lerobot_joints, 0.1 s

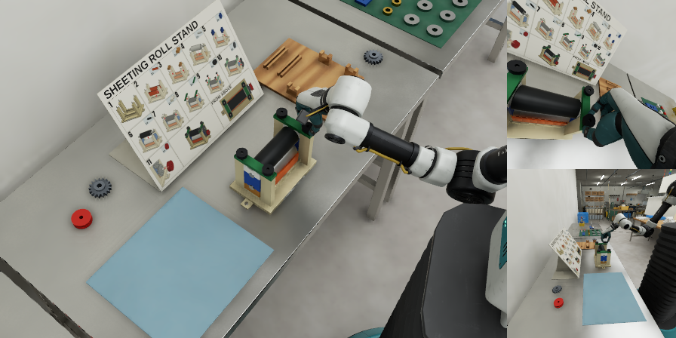R joints 6 17 107 -7 -86 43, 448 -376 149, 1 2 -100, 75 -66 -1, 10, tips 15 30 124, 16 65 125, 7 45 63, -10 42 56, -22 42 51. Torso joints 451. Base. Camera 299 501 1233, 18 -54 -82, -95 -31 0
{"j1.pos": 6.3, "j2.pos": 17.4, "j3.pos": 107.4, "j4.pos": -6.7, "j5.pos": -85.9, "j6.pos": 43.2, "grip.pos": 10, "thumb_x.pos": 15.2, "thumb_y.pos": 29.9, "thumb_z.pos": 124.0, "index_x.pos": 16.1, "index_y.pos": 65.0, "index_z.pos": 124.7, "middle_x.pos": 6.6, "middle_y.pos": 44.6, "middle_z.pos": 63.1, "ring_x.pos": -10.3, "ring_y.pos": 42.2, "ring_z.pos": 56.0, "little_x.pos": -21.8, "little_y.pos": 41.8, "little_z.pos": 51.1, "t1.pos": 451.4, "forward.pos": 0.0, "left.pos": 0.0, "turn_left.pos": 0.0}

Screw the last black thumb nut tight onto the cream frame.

{"j1.pos": 14.5, "j2.pos": 8.5, "j3.pos": 96.7, "j4.pos": -26.6, "j5.pos": -97.4, "j6.pos": 64.1, "grip.pos": 0, "thumb_x.pos": 17.5, "thumb_y.pos": 47.2, "thumb_z.pos": 118.4, "index_x.pos": 17.8, "index_y.pos": 49.6, "index_z.pos": 120.2, "middle_x.pos": 6.6, "middle_y.pos": 45.0, "middle_z.pos": 62.7, "ring_x.pos": -10.5, "ring_y.pos": 43.0, "ring_z.pos": 55.8, "little_x.pos": -21.1, "little_y.pos": 41.6, "little_z.pos": 51.1, "t1.pos": 451.4, "forward.pos": 0.2, "left.pos": 0.1, "turn_left.pos": 0.0}
